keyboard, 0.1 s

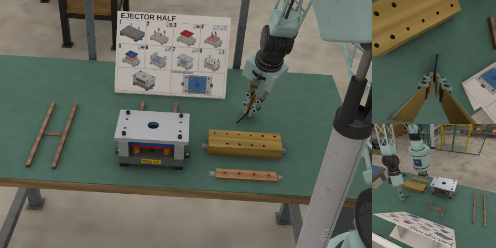R 285 1034 1387, -8 97 24, -77 -21 60, 5. Base. Camera 1069, 3 63 78, 100 -5 0

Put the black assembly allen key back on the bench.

> a1 f1 s1 x5
